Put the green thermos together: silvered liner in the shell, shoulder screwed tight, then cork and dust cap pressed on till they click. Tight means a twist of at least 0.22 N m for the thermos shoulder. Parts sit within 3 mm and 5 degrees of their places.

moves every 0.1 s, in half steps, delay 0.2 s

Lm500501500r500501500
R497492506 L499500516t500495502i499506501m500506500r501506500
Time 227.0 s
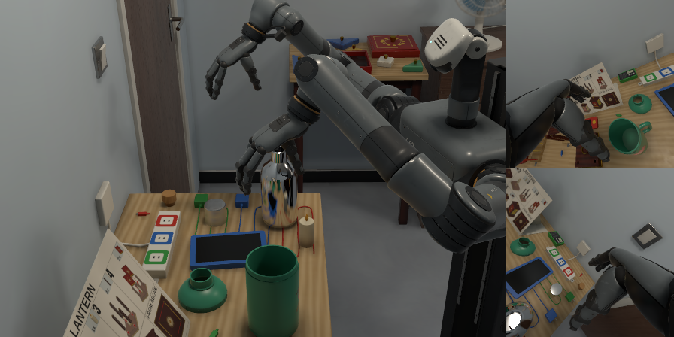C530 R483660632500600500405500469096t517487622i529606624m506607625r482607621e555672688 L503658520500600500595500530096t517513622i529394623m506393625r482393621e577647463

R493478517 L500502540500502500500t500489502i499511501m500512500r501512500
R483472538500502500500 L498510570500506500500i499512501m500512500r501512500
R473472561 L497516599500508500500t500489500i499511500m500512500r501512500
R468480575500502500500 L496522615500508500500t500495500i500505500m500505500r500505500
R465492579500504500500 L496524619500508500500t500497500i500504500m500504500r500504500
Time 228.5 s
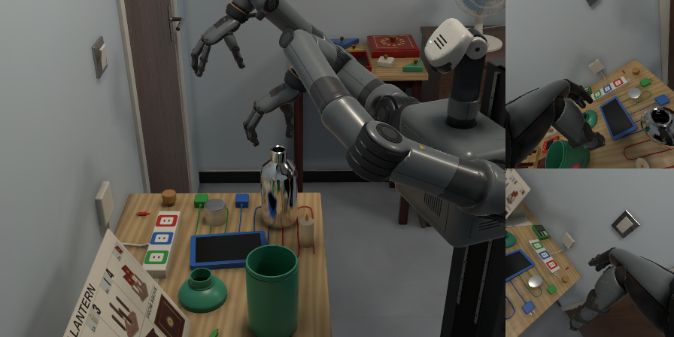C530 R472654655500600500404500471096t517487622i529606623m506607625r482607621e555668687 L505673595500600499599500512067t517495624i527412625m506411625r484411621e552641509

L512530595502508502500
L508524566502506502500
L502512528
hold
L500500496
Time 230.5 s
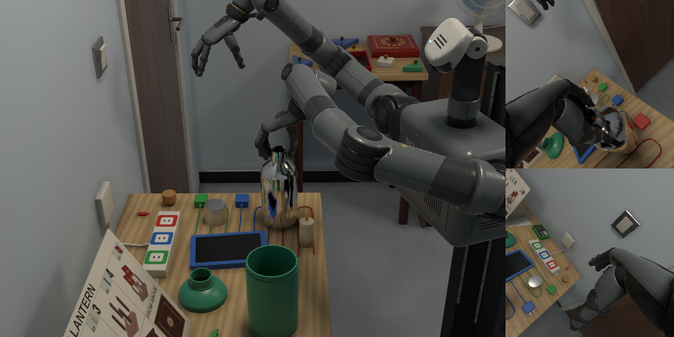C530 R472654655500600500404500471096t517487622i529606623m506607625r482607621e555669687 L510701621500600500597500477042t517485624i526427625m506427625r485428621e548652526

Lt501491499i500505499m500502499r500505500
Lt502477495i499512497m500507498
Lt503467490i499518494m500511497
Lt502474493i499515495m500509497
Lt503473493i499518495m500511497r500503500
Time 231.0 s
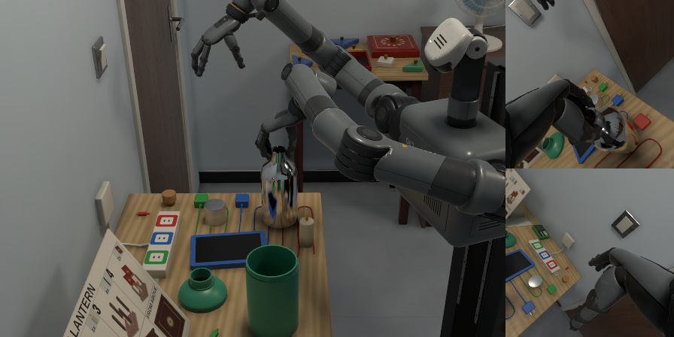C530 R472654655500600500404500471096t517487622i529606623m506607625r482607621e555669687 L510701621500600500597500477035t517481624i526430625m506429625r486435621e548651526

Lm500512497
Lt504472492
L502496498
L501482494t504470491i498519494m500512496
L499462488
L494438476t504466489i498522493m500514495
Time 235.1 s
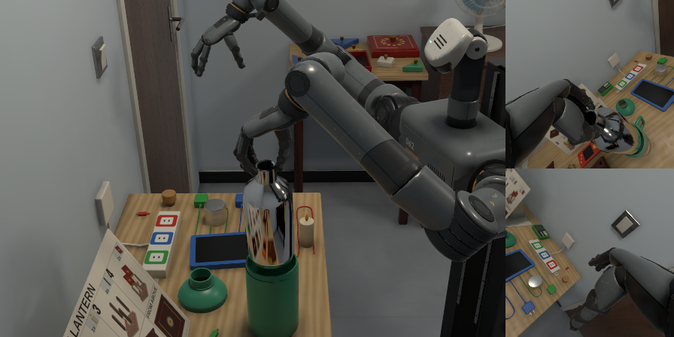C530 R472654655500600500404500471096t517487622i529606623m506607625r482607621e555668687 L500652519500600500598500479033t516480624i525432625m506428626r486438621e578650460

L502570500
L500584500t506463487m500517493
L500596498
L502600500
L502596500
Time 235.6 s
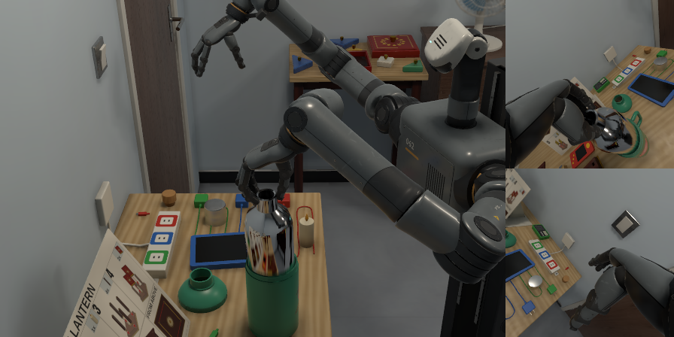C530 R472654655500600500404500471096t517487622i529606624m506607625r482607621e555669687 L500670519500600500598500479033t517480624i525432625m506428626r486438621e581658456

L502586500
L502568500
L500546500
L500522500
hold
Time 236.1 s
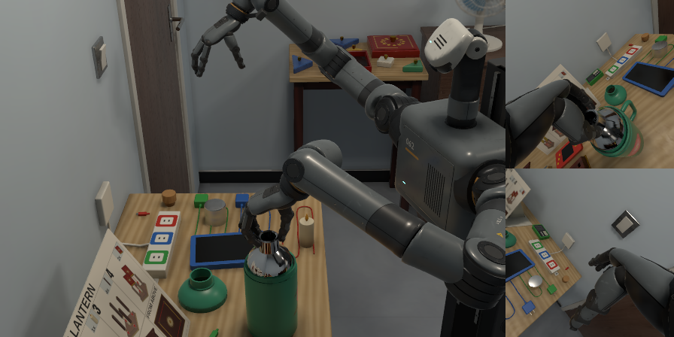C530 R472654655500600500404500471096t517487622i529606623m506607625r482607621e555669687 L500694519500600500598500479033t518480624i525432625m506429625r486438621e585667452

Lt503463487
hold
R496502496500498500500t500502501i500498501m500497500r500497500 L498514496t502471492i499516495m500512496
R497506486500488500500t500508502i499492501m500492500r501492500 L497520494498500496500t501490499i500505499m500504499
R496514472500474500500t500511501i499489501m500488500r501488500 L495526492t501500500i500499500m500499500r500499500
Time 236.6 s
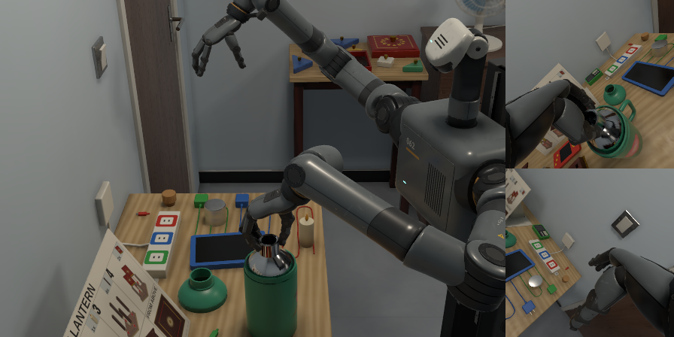C530 R473654656500600500404500471096t517487622i529606623m506607625r482607621e555669687 L501696520499600501598501479033t518480624i525432625m506429625r486438621e585668452

R490526455500460498500t500508501i499494500m500490500r501490500 L493526493t500501500i500498500m500498500r500498500
R487536439500448498500t500505500i500496500m500495500r500495500 Li500498500m500498500r500497500
R490540431498444500500t500503500m500499500r500498500e485502493 L498506498t500501500i500498500m500497500r500497500
R491544426498442500500t500510501i500493501m500498500e475504488 L502496500t500503499i501494500m500495500r499493500
R489550421498442500500t500502500i500499500m500499500 L502474500500496500500t499507499i501489500m500490500r499489500
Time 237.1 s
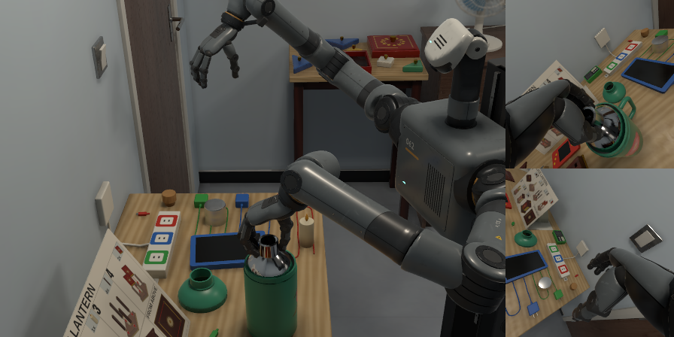C530 R471659646501600501416501445080t517498624i528595625m506594625r483594621e553670686 L500699519501600500598499479039t518484624i526430625m506428625r486436621e585669452

R484558411498442500500t500507500i500496500m500497500 L500448496500492500500t499511499i501486500m500486500r498483500
R483564403498444500500t500496499i500502499m500499500 L507422483500486500500t499512500i501486500m500486500r499486501
R485564401498448500500m500501500 L517410466500480500500t499507500m500493500r499486500
R489564399498450500500m500501500 L535428439500478500500t499502501
R493564398500452500500i500501500 L551460413500478500500t500499500i500499500
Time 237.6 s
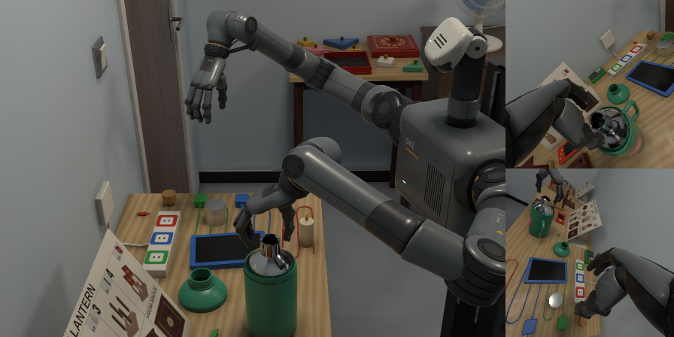C530 R468674624500600500456500410070t517505624i528590625m506592625r483593621e542675680 L500689517501600500599499485065t517495623i527414625m506412625r484418621e585664452

R495564398500456500500 L555484399500480498500t500499500
R495562398498460500500 L555496395500482498500
R493562400498460500500 L555500397500482498500
R493562400498462502500 L557500399498482500500
R493560398500464502500 L557500399498482500500
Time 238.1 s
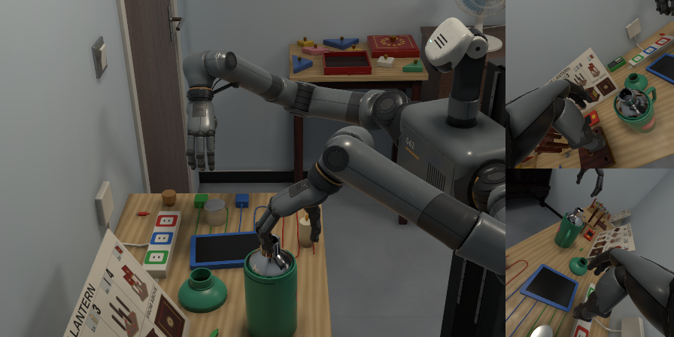C530 R465691596501600500499500400076t517501623i528593624m506593625r483593621e526686664 L513679494501600500600499505070t517496623i528410625m506410625r484410621e606659447

R493558398500464500500 L553500401500484498500
R491556396500464500500 L543500418500486498500
R489556397498464502500 L531500441500488500500
R489556399498464502500 L515500471
R489554403500466502500 L505500492
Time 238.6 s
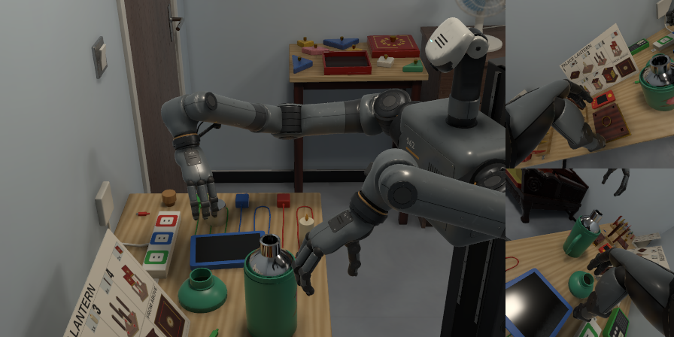C530 R463707569501600501534500406076t517501623i528593625m506593625r483593621e516691641 L527679468501600500598499520070t517496623i528410625m506410625r484410621e634651450

R491544418500474502500
R493530440500480502500 L500500500
R498514472
R499504494
R498500502498500500500
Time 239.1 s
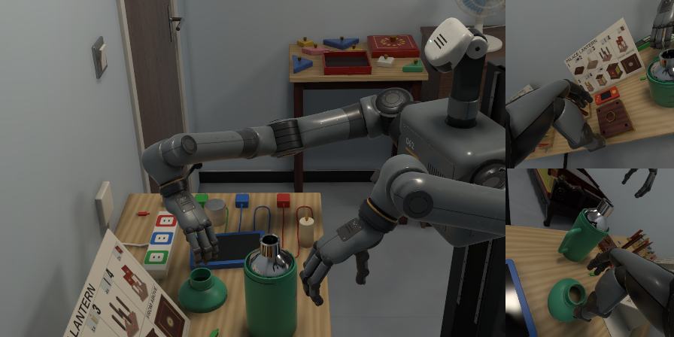C530 R461720545501600501559500419076t517500623i528593625m506593625r483593621e512688614 L529679464501600500597499523070t517496623i528410625m506410625r484410621e638649452

hold
hold
hold
hold
R502528498t500507500i499494500m500495500r500495500
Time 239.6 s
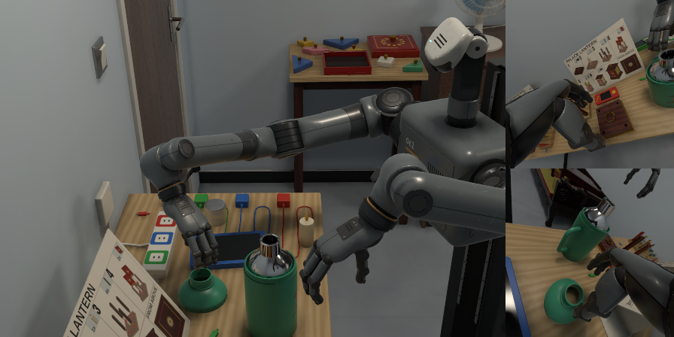C530 R460720544500600500560500420076t517500623i528593625m506593625r483593621e512688612 L529679465501600500597499523070t517496623i528410625m506410625r484410621e638649452

R501558492
R501570492t500506500i499494500m500495500r500495500
R500564496t500506500i499494500m500495500r500495500
R502548500t500505500i499494500m500495500r500495500
R502532502t500505500i499495500m500495500r500495500
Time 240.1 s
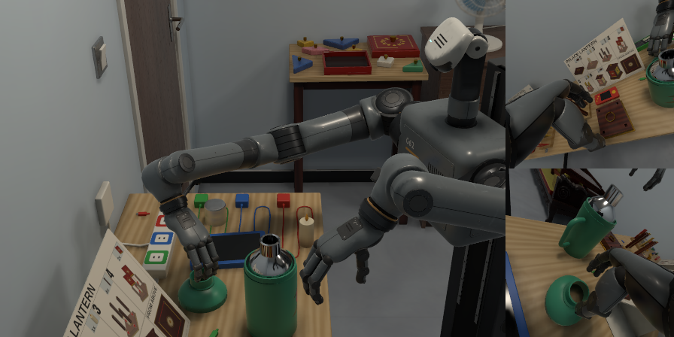C530 R461730543501600500560500420065t517507623i527587625m506588625r484588621e513692611 L529679465501600500597499523070t517496623i528410625m506410625r484410621e638649452

R500514500t499500500i500495500m500495500r500495500
Rt500499500i500495500m500495500r500495500
Ri500495500m500495500r500495500
R502500500i500495500m500495500r500495500
Ri500495500m500495500r500495500
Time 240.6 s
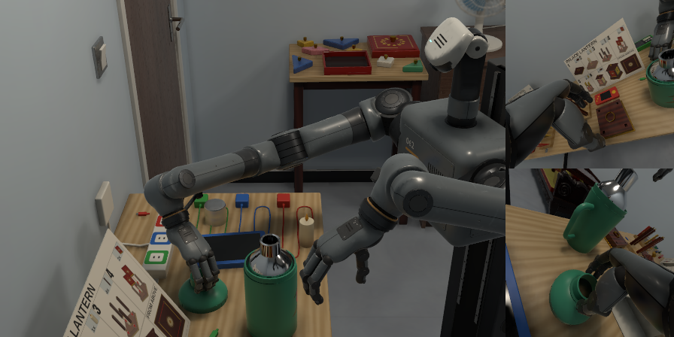C530 R460738543500600500560500420052t517511623i526579625m506580625r484581621e514695611 L529679465501600500597499523070t517496623i528410625m506410625r484410621e638649452

Ri500501500m500495500r500495500
Ri500501500m500495500r500495500
Rt500502500i500499500m500499500r501494500
Rt501516499i499491499m500497499
Rt502531495i499484497m500493498
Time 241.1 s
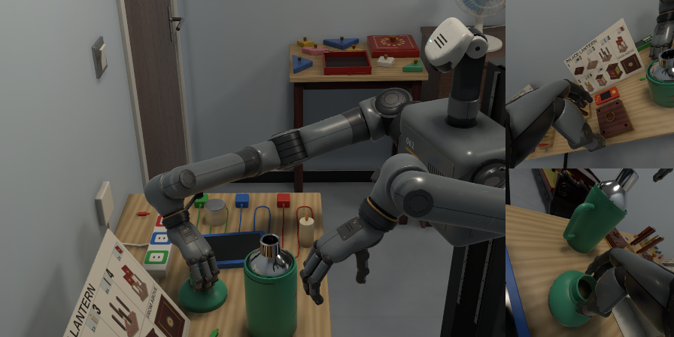C530 R461738543500600500560500420049t517509623i526576625m506574625r485573621e514695611 L529679465501600500597499523070t517496623i528410625m506410625r484410621e638649452

R500496500t503540490i498479494m500489496
R504476498500498500500m500488496
R509452493t504539490i498476494m500485496r500498500e493482509
R517422488500496502500t505538490e491472513
R523400488500492500500
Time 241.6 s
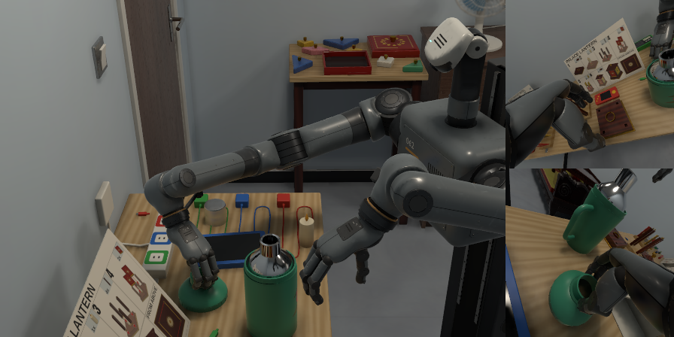C530 R461736542500600500560500420044t515514623i526574625m506574625r485568621e514695611 L529679465501600500597499523070t517496623i528410625m506410625r484410621e638649452

R525390486500492500500
R523390486500492500500
R523390484500492498500
R527390484500492498500
R531392483500492500500
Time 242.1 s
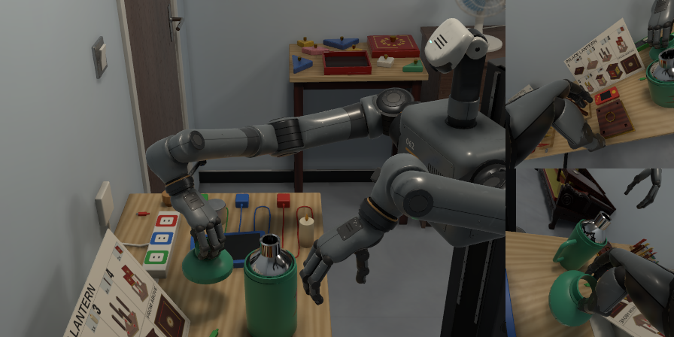C530 R467710539499600500565501424044t515513623i526574625m506574625r486567621e512685612 L529679465501600500597499523070t517496623i528410625m506410625r484410621e637649452

R537394485500490500500t507539489e503436486
R545398484500490500500e504432496
R555404485500490500500e504436502
R574422479500488498500e505458506
R588440474500488498500e502478504
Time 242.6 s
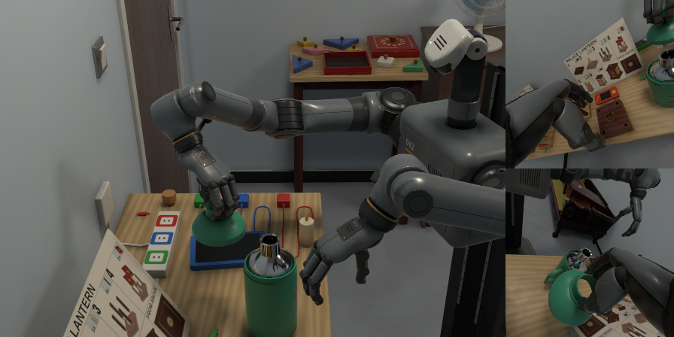C530 R476681535499600500571500430044t517513623i526574625m506574625r486567621e512669607 L529679465501600500597499523070t517496623i528410625m506410625r484410621e637649452

R589450460500486498500e507484485
R581456445500484500500e513478461
R563482436500480500500e517482444
R541512440500478498500e517490442
R511536467500482498500e509500471
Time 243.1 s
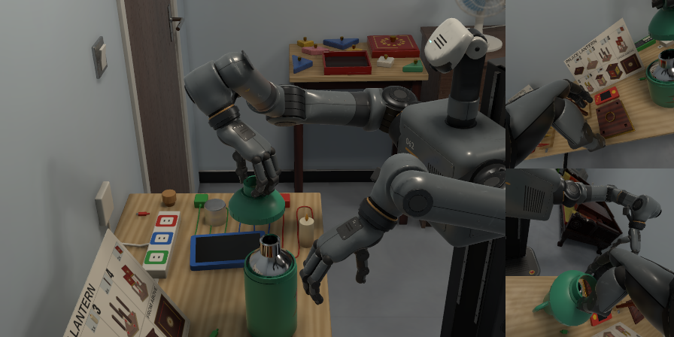C530 R498665526499600500580500440044t517514623i526574625m506574625r486567621e514661604 L529679465501600500597499523070t517496623i528410625m506410625r484410621e637649452

R490542497498488500500e498508502
R485528509498494500500e497506510
hold
hold
hold
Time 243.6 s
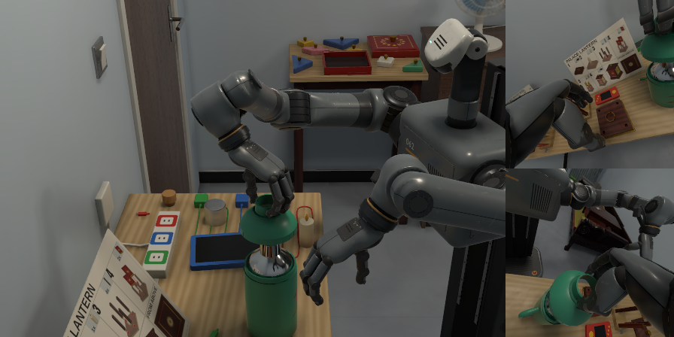C530 R501672518500600500587500451044t517514623i526574625m506574625r486567621e516660598 L529679465501600500597499523070t517496623i528410625m506410625r484410621e637649452

hold
hold
hold
R500500502
hold
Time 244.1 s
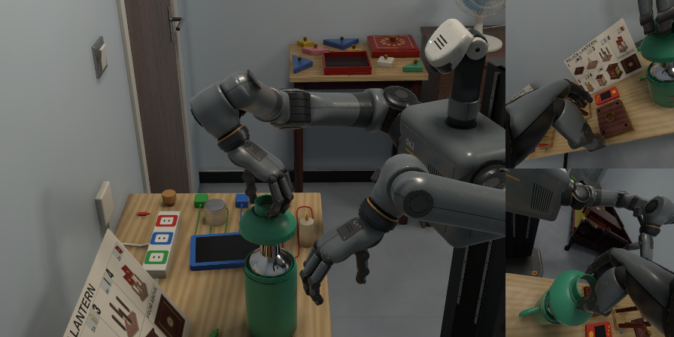C530 R501672518500600500587500451044t517514623i526574625m506574625r486567621e516660598 L529679465501600500597499523070t517496623i528410625m506410625r484410621e637649452

hold
Rt504538490i498476493
hold
R502510498
R505532493
R507554493
R504568498
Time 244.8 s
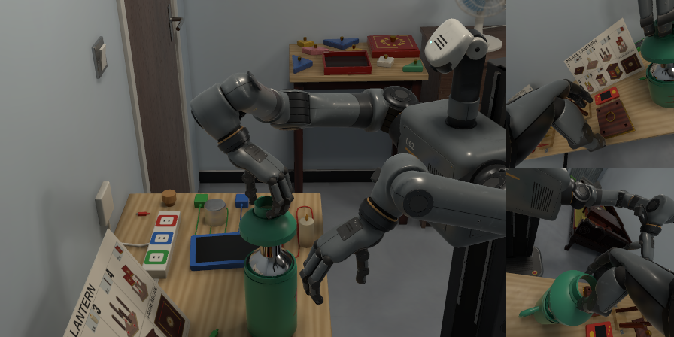C530 R502673518500600500587500451044t517513624i526574625m506574625r486567621e515661598 L529679465501600500597499523070t517496623i528410625m506410625r484410621e637649452

R500564500500502500500
R500548502500506500500
R502530500500516500500
R502518500500528500500e491512533
R500510502500534500500e491510539
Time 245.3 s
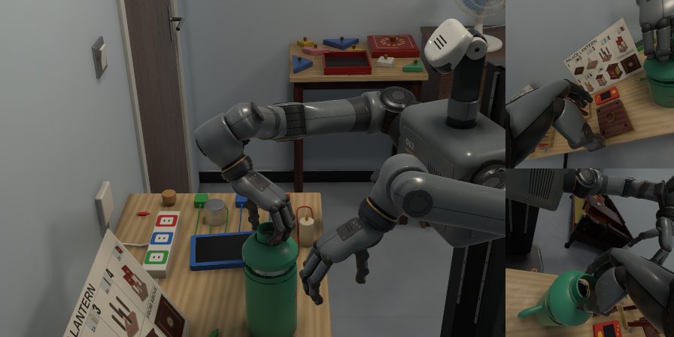C530 R502689518500600500586500448044t517513624i526574625m506574625r486567621e513670602 L529679465501600500597499523070t517496623i528410625m506410625r484410621e637649452

R498512502500536500500e494508543
R498514500500536498500
R498516500500538498500
R498516500498530498500
R498504500498514500500
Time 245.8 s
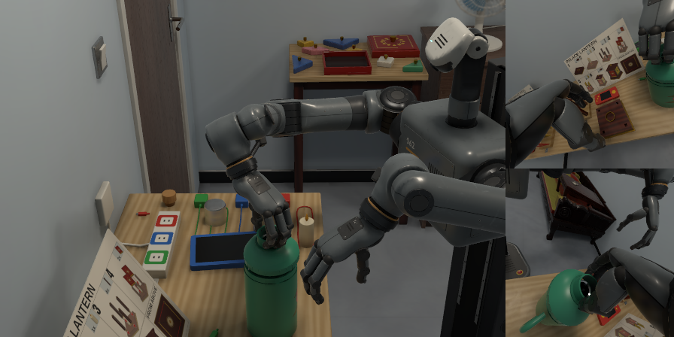C530 R502691518500600501565501424044t515514623i526574625m506574626r486567621e511672611 L529679465501600500597499523070t517496623i528410625m506410625r484410621e638649452

hold
hold
R502498500
R500506502500508500500
R496518504500524500500t507538489m500485494
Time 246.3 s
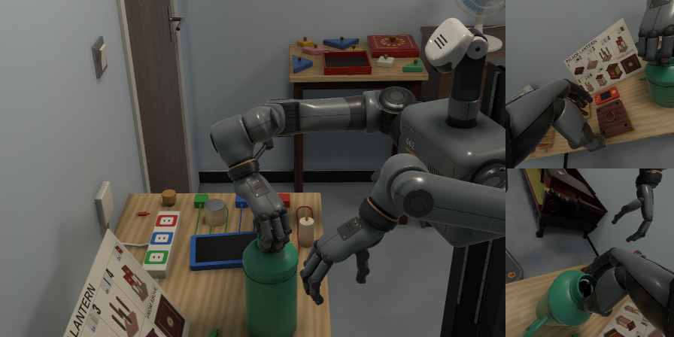C530 R502692517500600500557500418044t516513623i526574625m506574625r486567621e511674615 L529679465501600500597499523070t517496623i528410625m506410625r484410621e637649452

R496522504500548500500
R498518504500576500500
R501520506500594500500
R501520506500600500500
R503520506502600498500t503539489m500486496
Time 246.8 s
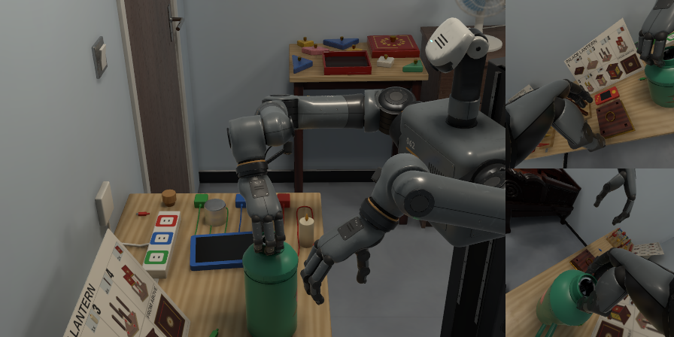C530 R501695518500600500515500401044t517514623i526574625m506574625r486567621e511675623 L529678465501600500597499523070t517496623i528410625m506410625r484410621e638649452

R504520504502600498500
R504518502502602498500
R504520502502602498500
R504520502504602498500
R504520500504602498500
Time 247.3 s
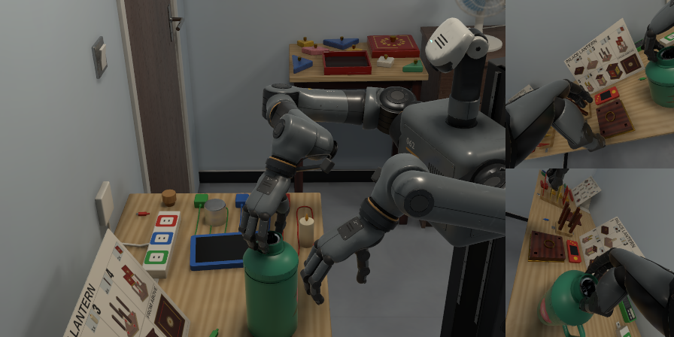C530 R502695518500600499429499430044t513515623i526575625m506576625r486567621e511670627 L529679465501600500597499523070t517496623i528410625m506410625r484410621e637649452

R502522500504600500500
R502520500504588500500
R502520500504572498500
R502520500504542498500
hold
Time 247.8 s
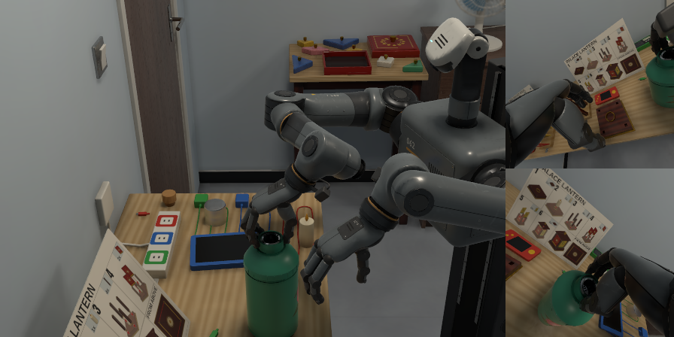C530 R502695519499600498401499510044t512515623i526574625m506576625r486567621e512666607 L529679465501600500597499523070t517496623i528410625m506410625r484410621e637649452

hold
R500508500t506529494i499482496m500488497e502490498
R498498500t502510499i500494499m500496499e502480502
R498498500t499500500i500501500m500501500r500501500e502484500
R500498502500496498500t500499500r500502500e500488504
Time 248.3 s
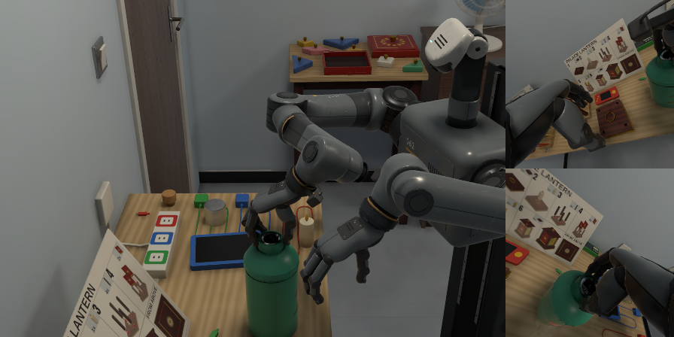C530 R501695519499600499402499522044t512514623i526574625m506576625r486567621e513665602 L529679465501600500597499523070t517496623i528410625m506410625r484410621e637649452

R500498502500472500500t500499500i500502500m500502500r500503500e498472528
R500500500500444500500t500499500i500502500m500502500r500503500e495466559
R500500502500420498500t501496500i500505500m500505500r499507500
R500498502500404498500t503492500i501510500m500510500r499516500
R498500502500398500500t504493500i501510500m500509500r498517500
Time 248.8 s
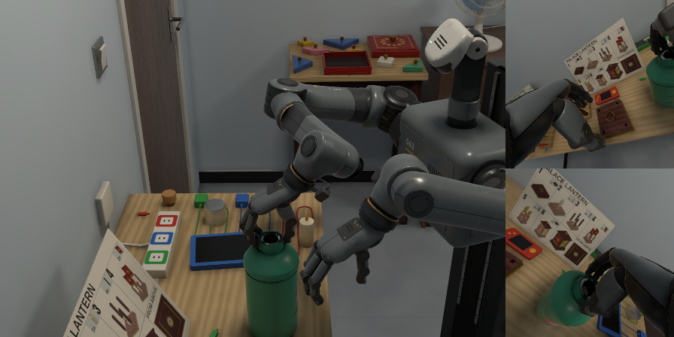C530 R501695518500600500400500493051t512511623i526578625m506579625r485570621e513659609 L529679464501600500597499523070t517496623i528410625m506410625r484410621e637649452

R498500502498396500500t503497501m500505500
R500500500498396498500i500502500
R500498500498398498500t501501500
R498498500498398500500
R496500500498396500500
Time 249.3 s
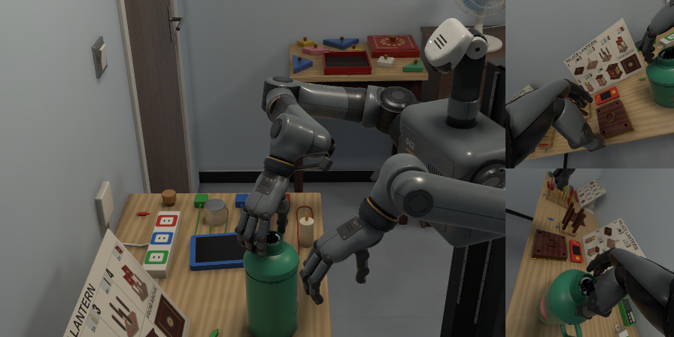C530 R502695519500600501448501415067t516505624i527588625m506588625r484588621e512665628 L529679465501600500597499523070t517496623i528410625m506410625r484410621e637649452

R498502500500396498500
R498500500500398498500
R500500498500398498500
R502500498500398498500
R502500498500410498500e507488415
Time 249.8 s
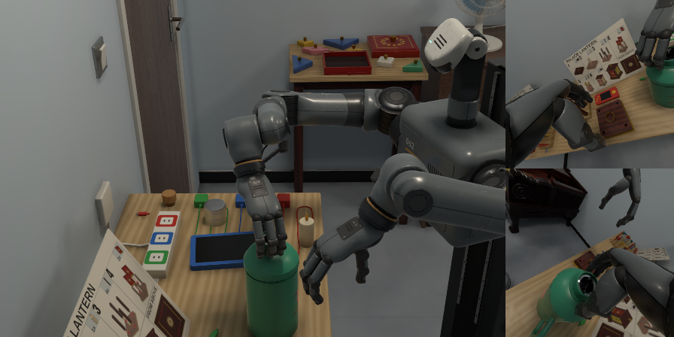C530 R501695519499600500540501408066t516505623i527588625m506588625r484588621e511672624 L529679465501600500597499523070t517496623i528410625m506410625r484410621e637649452

R502500500500428498500
R502498502500458500500
hold
hold
hold
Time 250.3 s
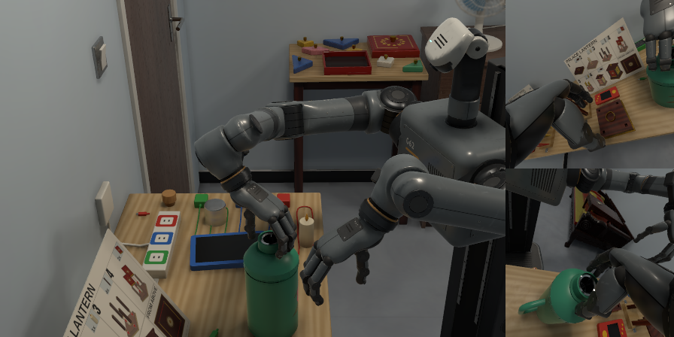C530 R501695519500600499587500450066t516505623i527588625m506588625r484588621e512671606 L529679464501600500597499523070t517496623i528410625m506410625r484410621e638649452

Rt500504501i500499500m500497500r500497500
R504502500502500500500t500506501i500496500m500495500r500495500
R506502501t500505500m500495500
R506500503i500496500m500495500r500495500
Rt500502500i500496500m500495500r500495500
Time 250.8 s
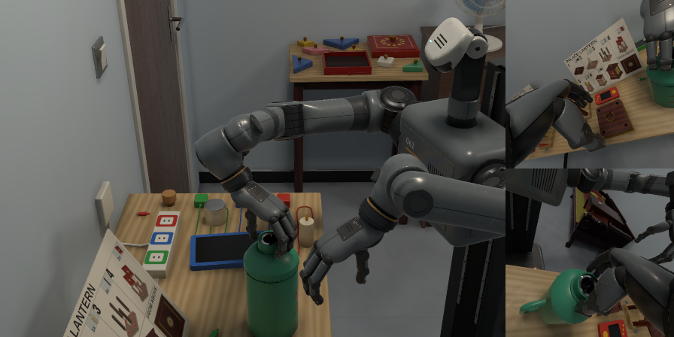C530 R502695519500600501586500450059t517509624i527586625m506584625r484585621e512671605 L529679465501600500597499523070t517496623i528410625m506410625r484410621e638649452

Rt500503500i500496500m500495500r500495500
Rt500504500i500496500m500494500r500495500
Rt500504500i500495500m500494500r500495500
R500502500t500499500i500495500m500499500r500495500
R500508500i499494500r500495500
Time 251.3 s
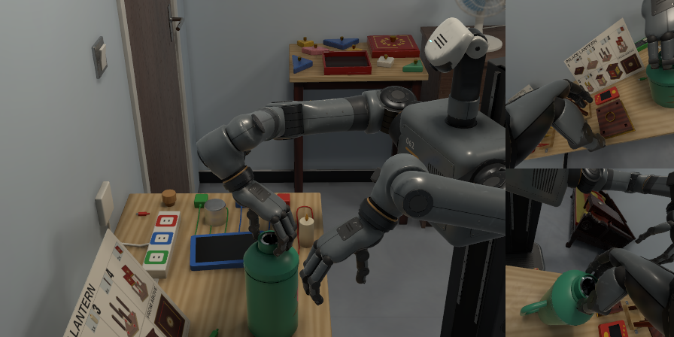C530 R502695519500600501586500450049t517513624i527580625m506578625r485577621e512671606 L529679465501600500597499523070t517496623i528410625m506410625r484410621e638649452

R498514500500502500500i500497500r500495500
R496514502500516500500t501515498i499493498m500494498
R494512505500534500500t502530494i499486497m500490498
R494514505502562502500t504540489i498480495m500487497
R494516505502588502500t504538490m500486497
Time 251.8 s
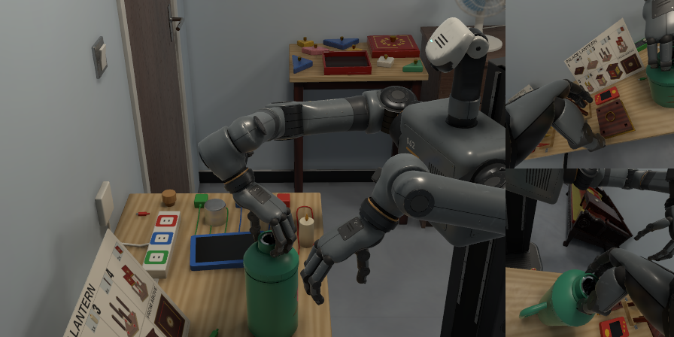C530 R503696519500600500582500443047t517513624i526575624m506577624r485570621e512672607 L529679465501600500597499523070t517496623i528410625m506410625r484410621e638649452

R494516505502600500500t504538489i498479495m500483496r500499500
R496518504502602500500i498478495
R498518504504604500500t505536489r500499500
R501520506504602500500
R501520506504602498500
